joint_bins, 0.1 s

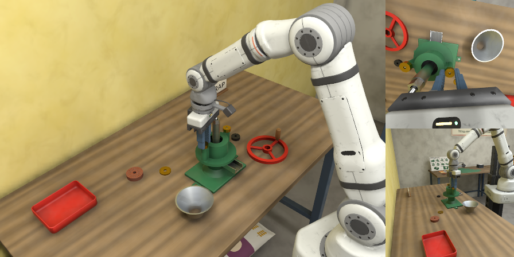R joints 72 22 107 0 51 166, 218 -468 979, 0 1 -100, 85 53 1, 24. Torso joints 481. Base. Camera 644 321 1709, -35 -72 -60, -88 46 -3

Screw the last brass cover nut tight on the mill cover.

128 128 128 128 128 129 78 128 128 128 128
